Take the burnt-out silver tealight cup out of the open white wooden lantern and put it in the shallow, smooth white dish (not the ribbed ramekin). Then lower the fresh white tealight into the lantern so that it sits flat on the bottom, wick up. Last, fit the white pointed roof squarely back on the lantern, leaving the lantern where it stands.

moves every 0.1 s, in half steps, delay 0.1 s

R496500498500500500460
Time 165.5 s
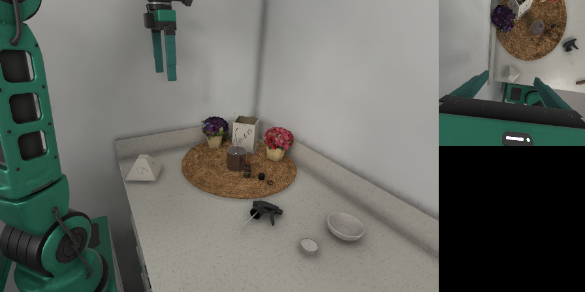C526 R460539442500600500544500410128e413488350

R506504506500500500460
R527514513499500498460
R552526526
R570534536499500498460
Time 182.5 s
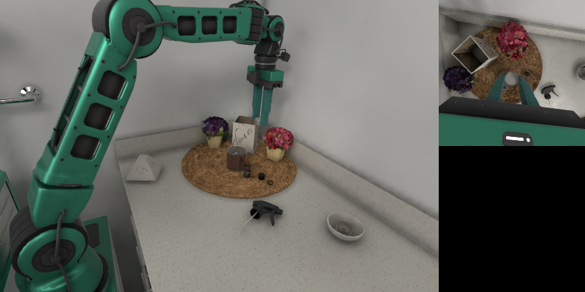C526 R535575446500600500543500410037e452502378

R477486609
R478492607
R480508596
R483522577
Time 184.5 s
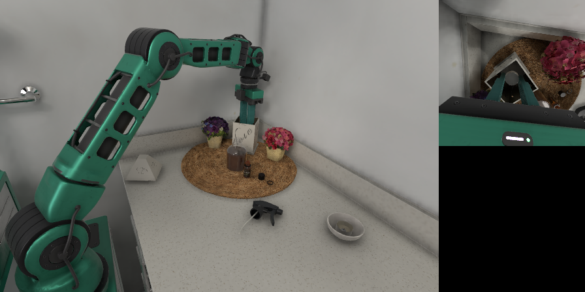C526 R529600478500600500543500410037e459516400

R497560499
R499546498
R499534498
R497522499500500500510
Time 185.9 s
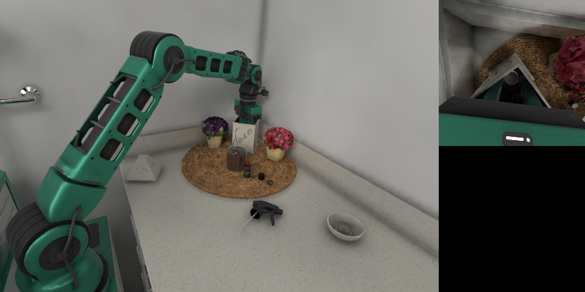C526 R529610477500600500543500410044e460517400

R497406499
R497400499
R495400496
R482402490
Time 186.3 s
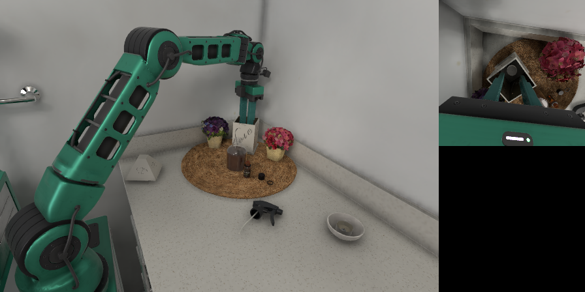C526 R529592478500600500543500410044e459516399

R462414482500500500540
R435440468500506500540
R414462455500512500540
R399480450500516500540
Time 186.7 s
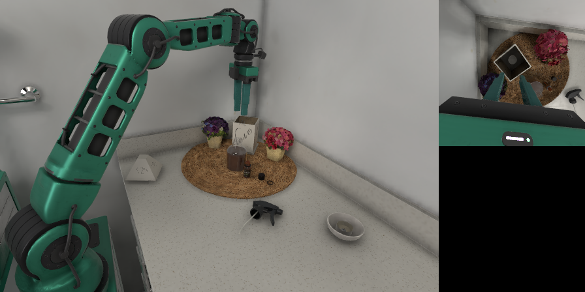C526 R520577473500600501540500408044e452509395

R396492448498518501540
R398502449498516501540
R396504445498516501540
R397506447500516500540
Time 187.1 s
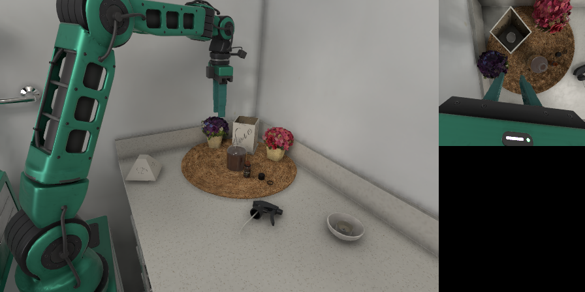C526 R499576462500600500529500404046e438497379

R398508449500514500540
R395508446498514501540
R398508449498514501500
R398508449498516501500
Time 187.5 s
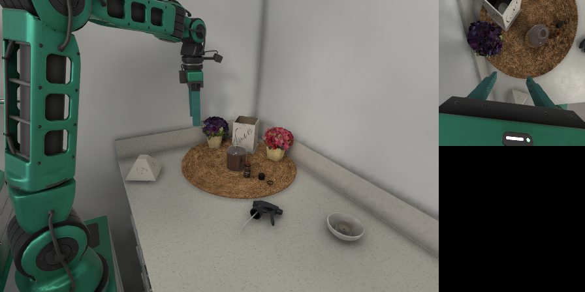C526 R478578451501600500518500402084e426490363

R397508447501516502500
R397514447501520502500
R397518447501522502500
R402528451499518503500
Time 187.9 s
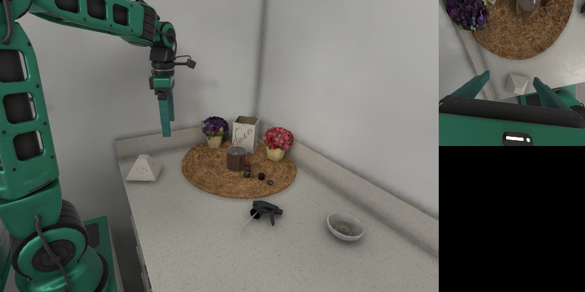C526 R454582438501600500503500400124e407487346

R409538454499510503500e480500472
R426550462
R445554473
R473548487
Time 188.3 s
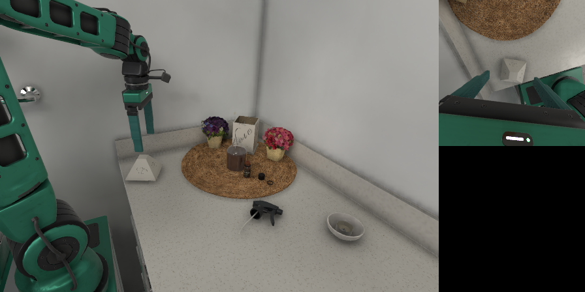C526 R439592430500600500498500400124e400488338

R486536493
R494518499500500500500
hold
R497498499
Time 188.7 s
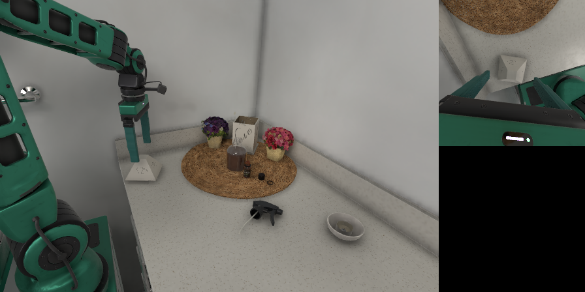C526 R438597429500600500498500400124e400488339

hold
R497502499
R497518499
R497536499
R499556498
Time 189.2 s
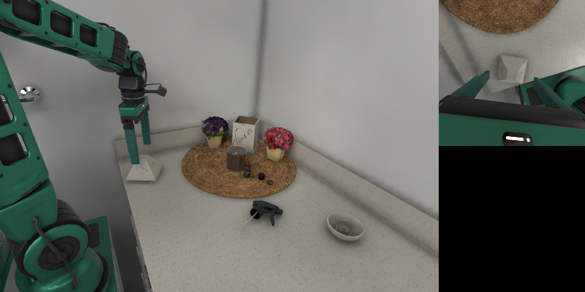C526 R438601429500600500498500400124e402488340

R499568498
R497566499
R497552499
R497538499
